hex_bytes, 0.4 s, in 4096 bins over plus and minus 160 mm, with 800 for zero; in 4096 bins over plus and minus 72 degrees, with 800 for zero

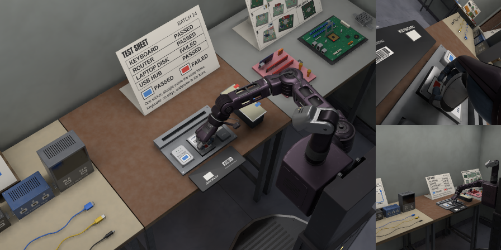R 41 1612 1018, -4 100 -3, -77 -4 -64, 6, tips 14 26 90, 15 53 91, 5 36 62, -8 34 55, -18 33 50. Base. Camera 2430, -2 82 57, 100 2 0

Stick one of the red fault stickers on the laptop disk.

7FE805812800800800FFF8088347E980C7CF7EF8017FE7C88008007D880280A7E3800800800
